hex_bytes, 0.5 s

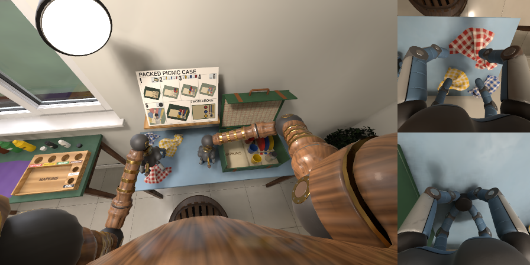R 57 987 385, 0 100 0, -78 0 63, 34, tips 0 -26 177, 26 0 177, 0 28 177, -28 0 177. L -275 828 294, 0 100 0, -63 0 -78, 99, tips 0 59 179, 60 0 178, 0 -60 178, -60 0 179. Base. Camera 1007, 0 84 54, 100 0 0

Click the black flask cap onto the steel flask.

8227E868A800800800E668008008008008008008008008008008008008008008008008008007D7800800800800800800800800800800800800800800800
